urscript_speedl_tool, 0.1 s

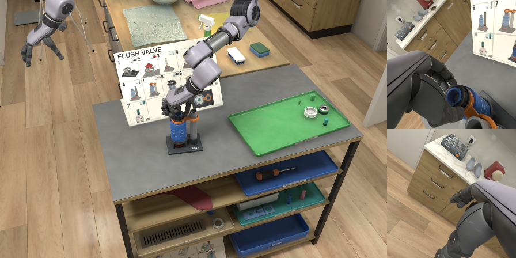R -546 758 1180, 0 100 0, -95 0 -32, 96, tips 15 -12 123, 26 105 124, 5 106 125, -16 106 122, -40 102 103. L -57 898 1044, -1 100 0, 100 1 -9, 36, tips 15 -22 124, 23 -73 125, 5 -73 124, -12 -43 56, -28 -40 51. Base. Camera 1916, 0 68 73, 100 0 0

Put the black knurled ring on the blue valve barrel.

speedl(in_tool([0.000, 0.000, 0.000, 0.00, 0.00, 0.00]), a=5) # right
rq_move(0) # right
set_thumb([0.000, 0.000, 0.000]) # right
set_index([0.000, 0.000, 0.000]) # right
set_middle([0.000, 0.000, 0.000]) # right
set_ring([0.000, 0.000, 0.000]) # right
set_little([0.000, 0.000, 0.000]) # right
speedl(in_tool([-0.008, 0.000, 0.001, -0.01, 0.04, 2.07]), a=5) # left
rq_move(199) # left
set_thumb([-0.001, 0.040, 0.014]) # left
set_index([0.000, -0.027, 0.012]) # left
set_middle([0.000, 0.000, 0.000]) # left
set_ring([0.000, 0.000, 0.000]) # left
set_little([0.000, 0.000, 0.000]) # left
set_base([0.000, 0.000, 0.00])
